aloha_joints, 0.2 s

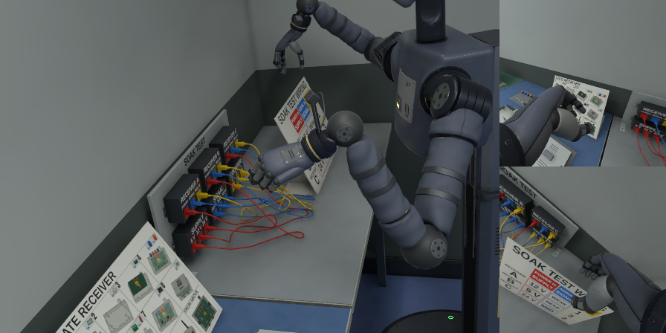R joints -31 72 71 116 77 -106 26, 340 -525 382, -15 6 -99, 92 -35 -16, 49, tips 15 15 125, 21 79 125, 4 79 125, -13 79 122, -28 82 110. L joints 29 31 10 128 42 -94 53, 534 275 386, 41 -53 -75, -89 -40 -21, 10, tips 15 -29 125, 15 -65 125, 6 -43 74, -10 -40 66, -21 -39 59. Torso joints 759. Base. Camera 581 1398 953, -2 -90 -43, -98 9 -15
[0.513, 0.548, 0.181, 2.237, 0.740, -1.634, 0.919, 0.11, 0.015, -0.029, 0.125, 0.015, -0.065, 0.125, 0.006, -0.043, 0.074, -0.010, -0.040, 0.066, -0.021, -0.039, 0.059, -0.536, 1.265, 1.234, 2.028, 1.346, -1.858, 0.448, 0.51, 0.015, 0.015, 0.125, 0.021, 0.079, 0.125, 0.004, 0.079, 0.125, -0.013, 0.079, 0.122, -0.028, 0.082, 0.110, 0.759, 0.000, 0.000, 0.000]

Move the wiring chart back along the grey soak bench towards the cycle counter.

[0.513, 0.548, 0.180, 2.237, 0.740, -1.635, 0.920, 0.11, 0.015, -0.029, 0.125, 0.015, -0.065, 0.125, 0.006, -0.044, 0.074, -0.010, -0.040, 0.066, -0.021, -0.040, 0.059, -0.485, 1.279, 1.318, 2.044, 1.402, -1.988, 0.459, 0.52, 0.015, 0.015, 0.125, 0.021, 0.079, 0.125, 0.004, 0.079, 0.125, -0.013, 0.080, 0.122, -0.028, 0.082, 0.110, 0.759, 0.000, 0.000, 0.000]
